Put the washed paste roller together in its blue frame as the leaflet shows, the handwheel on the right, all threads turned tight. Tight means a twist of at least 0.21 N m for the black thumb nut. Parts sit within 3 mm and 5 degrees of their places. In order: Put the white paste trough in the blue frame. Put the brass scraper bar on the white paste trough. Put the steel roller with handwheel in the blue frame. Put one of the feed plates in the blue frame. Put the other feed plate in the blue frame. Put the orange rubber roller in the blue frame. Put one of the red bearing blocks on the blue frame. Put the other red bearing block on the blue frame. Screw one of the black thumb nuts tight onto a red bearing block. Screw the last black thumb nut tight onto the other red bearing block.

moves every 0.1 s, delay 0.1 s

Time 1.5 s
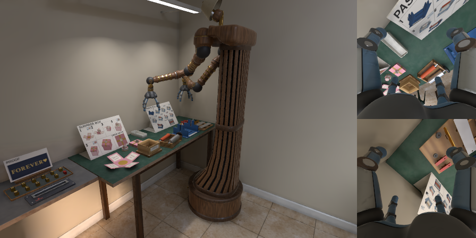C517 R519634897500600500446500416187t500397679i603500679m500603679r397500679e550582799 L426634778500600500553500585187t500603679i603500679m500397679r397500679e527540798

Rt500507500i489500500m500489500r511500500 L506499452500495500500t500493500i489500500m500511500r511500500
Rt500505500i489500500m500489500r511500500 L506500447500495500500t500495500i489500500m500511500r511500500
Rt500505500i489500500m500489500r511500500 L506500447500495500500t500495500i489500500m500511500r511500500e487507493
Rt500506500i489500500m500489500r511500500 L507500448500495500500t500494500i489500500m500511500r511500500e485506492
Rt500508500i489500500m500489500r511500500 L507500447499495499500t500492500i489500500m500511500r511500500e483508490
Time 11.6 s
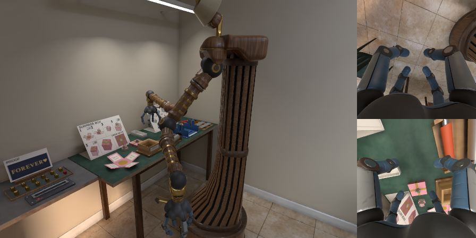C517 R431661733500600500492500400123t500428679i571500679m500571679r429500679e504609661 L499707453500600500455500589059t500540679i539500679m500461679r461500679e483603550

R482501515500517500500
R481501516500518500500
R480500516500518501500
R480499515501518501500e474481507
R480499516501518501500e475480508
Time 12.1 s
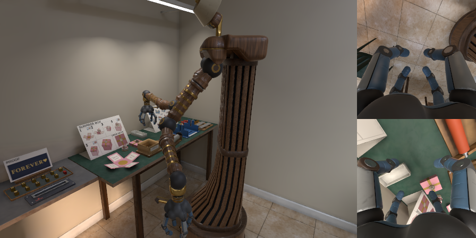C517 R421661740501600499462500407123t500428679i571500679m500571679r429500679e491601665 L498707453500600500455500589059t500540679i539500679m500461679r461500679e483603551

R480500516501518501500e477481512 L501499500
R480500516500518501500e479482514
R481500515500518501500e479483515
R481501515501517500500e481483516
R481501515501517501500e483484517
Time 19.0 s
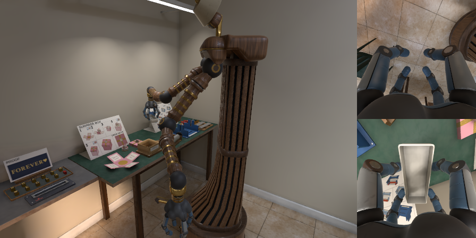C517 R430656766499600500406499533098t500440678i559500678m501558678r441499678e473584672 L498707453500600500455500589059t500540679i539500679m500461679r461500679e483603550

R551501510500517499500e505505496
R551500509500518499500i485491497m493486497r514506497e504505497
R551500509499518499500e503504500
R551500510499518499500e502503503
R551501510500518499500e501503504
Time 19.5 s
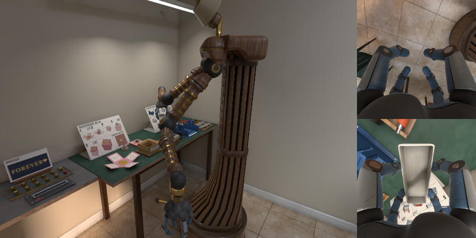C517 R458656771499600500422499562098t500440678i559500678m501558678r441499678e477587669 L498707453500600500455500589059t500540679i539500679m500461679r461500679e483603550

R551501509500517499500e501503505
R550500509499517499500e500502508
R550500509499517499500e498501511
R550500509500518499500i485491496m492486497
R550500509500518499500
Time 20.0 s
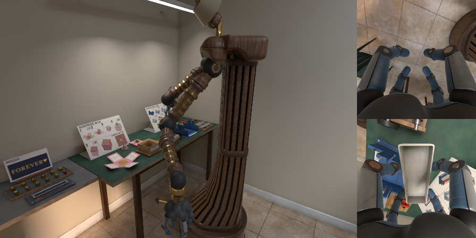C517 R485656776499600500447499585098t500440678i559500678m501558678r441499678e477588672 L499707453500600500455500589059t500540679i539500679m500461679r461500679e483603550

R550500509499517499500
R551500510499517499500e498502521
R549501509500517499500e498501522
R544503508500516500500e499502521
R533506506500512500500e501503516
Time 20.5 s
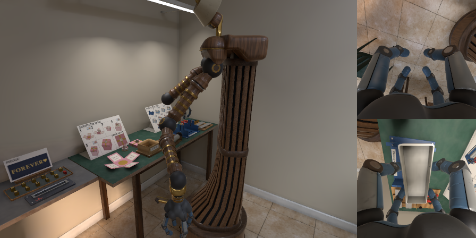C517 R512657780500600500478500598098t500440678i559500678m501558678r441499678e476590683 L498707453500600500455500589059t500540679i539500679m500461679r461500679e483603550

R518511504500506499500
R507511501i485490496m491486497
hold
hold
hold
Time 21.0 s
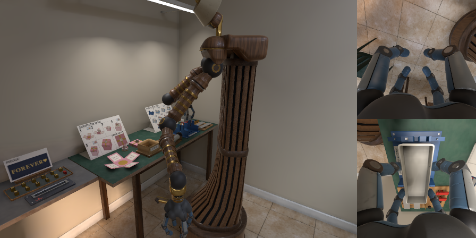C517 R519661781500600500486500599098t500440678i559500678m501558678r441499678e477591687 L498707453500600500455500589059t500540679i539500679m500461679r461500679e483603550

hold
hold
R501500501
R501501502
R500501502
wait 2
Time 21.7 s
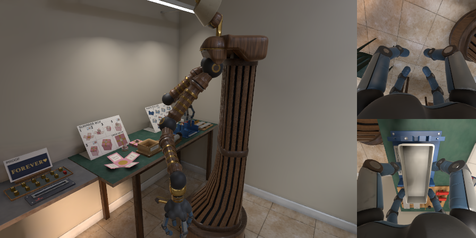C517 R519661782500600500486500599098t500440678i559500678m501558678r441499678e477591687 L498707453500600500455500589059t500540679i539500679m500461679r461500679e483603550

hold
R501509501m490486497r515507497
R501519501
R502527501
R501533501
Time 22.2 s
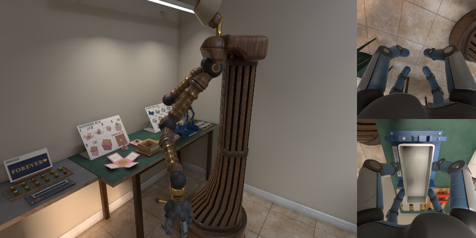C517 R519669782500600500486500599098t500440678i559500678m500558678r441499678e479593687 L498707453500600500455500589059t500540679i539500679m500461679r461500679e483603550

R501538500
R501539500e507508498
R501537501e506507500
R501533501e507507500
R501525500e506506499
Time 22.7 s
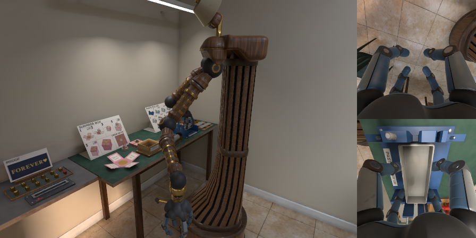C517 R519688782500600500486500599098t500440678i559500678m500558678r441499678e483597687 L498707453500600500455500589059t500540679i539500679m500461679r461500679e483603550

R501518500e504504499
R501514500e503503500
R501511501e502502500
R501507501
hold
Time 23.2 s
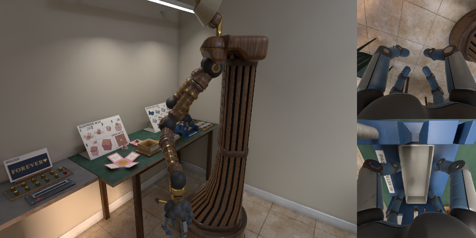C517 R519697782500600500486500599098t500440678i559500678m500558678r441499678e485600688 L498707453500600500455500589059t500540679i539500679m500461679r461500679e483603550

hold
Rt500506499i493496499m496493499r508504499
Rt500499500i499500500m500499500r501500500
Ri501500500m500501500r499500500
Rt500499500i501500500m499502500r498501500
Rt500498500i502499500m499503500r498501500
R500501500t500497500i503499500m499503500r497501500
Rt500491500i509499500m499510500r490502500
Rt500491500i509499500r489502500
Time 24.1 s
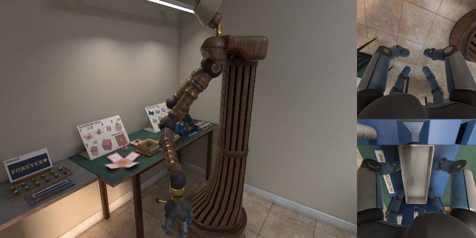C517 R519697782500600500486500599106t500436679i562500678m501562678r438498679e486600688 L498707453500600500455500589059t500540679i539500679m500461679r461500679e483603550

Rt500494500r493501500
Rt500499500i502500500r499500500
R501500501t500501500
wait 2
R501491501
R501480501
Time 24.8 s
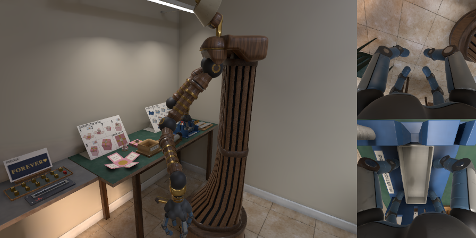C517 R519697782500600500486500599121t500430679i569500678m500570678r430500679e485600688 L498707453500600500455500589059t500540679i539500679m500461679r461500679e483603550

R501469500
R501461500
R501456501
R502453502t500503500i497500500m500497500r503500500e487487502
R504454506t500508500i492500500m500491500r508500500e488488509
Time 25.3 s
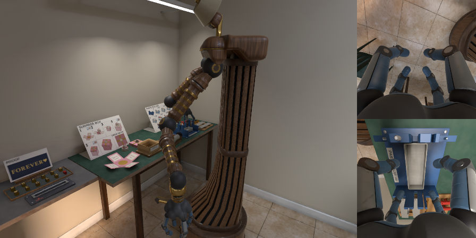C517 R519676782500600501486499599121t500430679i569500678m500570678r430500679e481596686 L498707453500600500455500589059t500540679i539500679m500461679r461500679e483603550

R507459514t500512500i488500500m500488500r512500500e493493517
R512474528t500512500i488500500m500488500r512500500e500501532
R518490541499499500500t500512500i489500500m500489500r512500500e506506545
R521499547t500512500i489500500m500489500r512500500e510507550
R522502548t500512500i489500500m500489500r512500500e512505549
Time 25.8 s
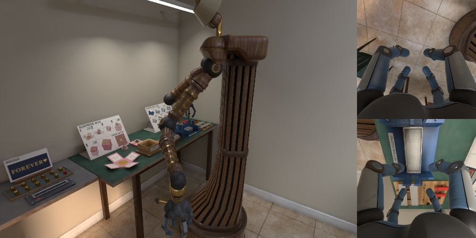C517 R524661796500600500485500599089t500446679i555500678m500555678r445500679e480594700 L498707453500600500455500589059t500540679i539500679m500461679r461500679e483603550

R521502547t500511500i489500500m500489500r512500500e513503547
R520501547t500512500i489500500m500489500r512500500e514500546
R521500547t500512500i489500500m500489500r512500500e514497545
R521501546502499500500t500512500i489500500m500489500r512500500e515495544
R520502546t500512500i489500500m500489500r512500500e517493543
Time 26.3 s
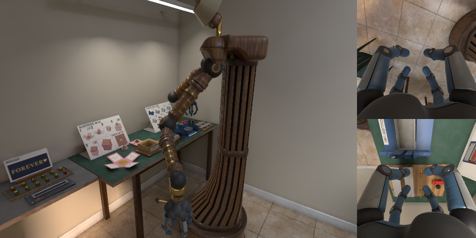C517 R535662822500600499485501599054t500465679i539500679m500539679r463500679e487595728 L498707453500600500455500589059t500540679i539500679m500461679r461500679e483603550

R520505546t500512500i489500500m500489500r513500500e519492542
R519513542502499501500t500505500i488500500m500488500r507500500e520494537
R516522536t500504500i495500500m500495500r506500499
R511530525t500502500i495500500m500495500r504500499
R506533515t500502499i498500499m500498499r504500498
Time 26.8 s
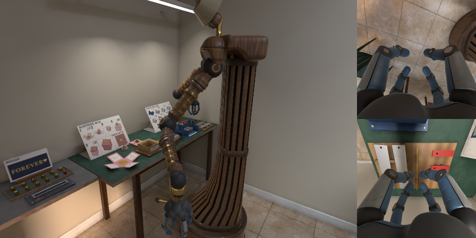C517 R544669844500600499483501599028t500477679i525500679m500525679r476500679e498591751 L499707454500600500455500589059t500540679i539500679m500461679r461500679e483603550

R503528506t500506497i492500496m500492496r509500496
R501520501t500501500i499500500m500499500r501500500
R501510499t500504499i494500498m500494498r505500498
R501503499t500506497i490500495m500490495r508500495
Rt500498501i501500501m500501501r497500502
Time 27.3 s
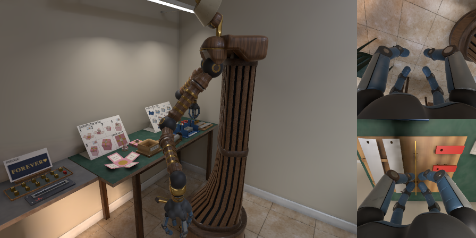C517 R545681847500600500483500599018t500482677i519500677m500519677r483500677e504594753 L498707453500600500455500589059t500540679i539500679m500461679r461500679e483603550

hold
Rt500494503
hold
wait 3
R501498498
hold
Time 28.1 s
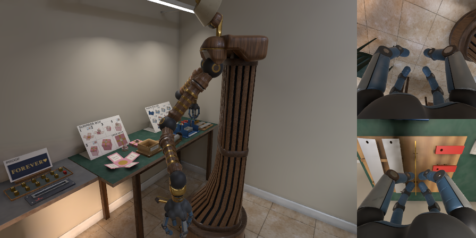C517 R545681847500600500483500599023t500479679i521500678m500521678r479500679e504594753 L498707453500600500455500589059t500540679i539500679m500461679r461500679e483603550

hold
hold
R502509498e501500501
R502519497e504503500
R501526498e507506500
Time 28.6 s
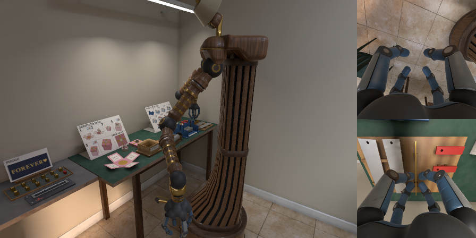C517 R545682846500600500483500599023t500479679i521500678m500521678r479500679e504594753 L498707453500600500455500589059t500540679i539500679m500461679r461500679e483603550

R501529499
R501524499
R501516499500500500500
R500507500
R500501500
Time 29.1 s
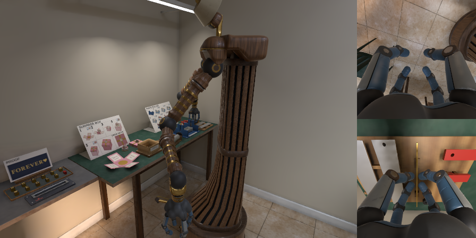C517 R546696846500600500483500599023t500479679i521500678m500521678r479500679e509598753 L498707454500600500455500589059t500540679i539500679m500461679r461500679e483603550

R500499499
Rt500503500i498500500m500498500r503500500
Rt500505500i496500500m500496500r505500500
Rt500505500r505500500
Rt500505500i496500500m500496500r506500500
